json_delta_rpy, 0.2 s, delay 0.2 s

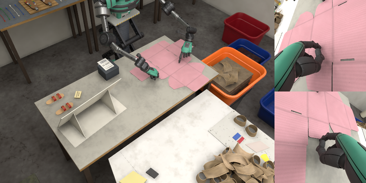R 586 -248 14, -3 -6 -100, 49 87 -7, 0, tips 33 78 95, 27 105 122, 5 40 64, -10 37 59, -22 38 54. L 594 111 14, -2 4 -100, -44 90 5, 0, tips 33 -78 95, 29 -110 122, 5 -40 64, -10 -38 58, -22 -38 54. Base. Camera 1417 -1198 1341, -47 45 -76, 69 72 1

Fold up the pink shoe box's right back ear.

{"right": {"position": {"x": -0.7, "y": 0.1, "z": 1.4}, "rotation": {"roll": 0.9, "pitch": -0.3, "yaw": 0.2}, "index": {"index_x": -0.3, "index_y": 1.5, "index_z": -0.8}}}
